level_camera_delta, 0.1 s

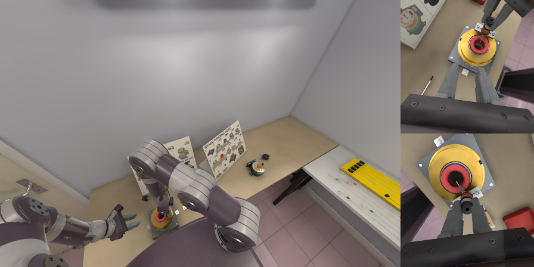R -183 814 252, -1 100 1, -12 -1 99, 20. L -323 772 184, 44 81 39, 68 -1 -74, 34. Base. Camera 947, 0 69 73, 100 0 0

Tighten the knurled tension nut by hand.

R501501500500518500492 L500500500500500500500 B500500500
